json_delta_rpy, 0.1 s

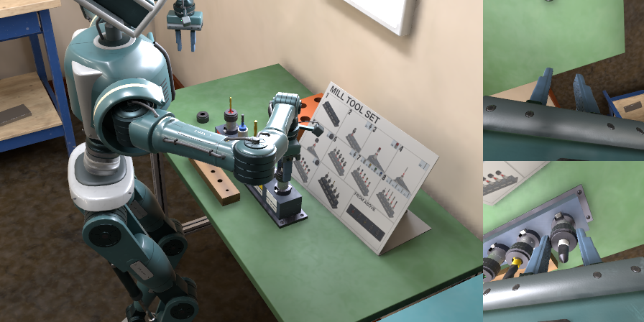R 426 -177 958, 1 0 -100, 5 -100 0, 40. L 259 449 1027, -1 0 -100, -95 30 1, 34. Base. Camera 35 -1440 2014, 17 77 -61, 98 -21 0

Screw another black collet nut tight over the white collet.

{"right": {"rotation": {"roll": -0.1, "pitch": -0.2, "yaw": -4.0}, "grip": 0.28}}
